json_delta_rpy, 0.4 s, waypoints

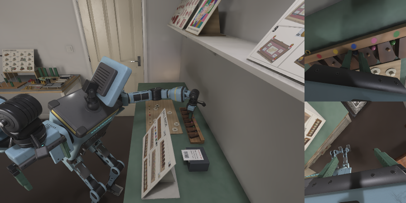R 376 -381 385, 0 0 -100, 0 -100 0, 110. L 596 560 50, -1 0 -100, -2 -100 0, 22. Base. Camera 794 -489 793, -41 76 -51, 88 47 0

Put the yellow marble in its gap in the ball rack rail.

{"left": {"position": {"x": -0.4, "y": -0.8, "z": 5.9}, "grip": 0.26}, "base": {"forward": -0.1, "left": 0.0, "turn_left": 0.0}}
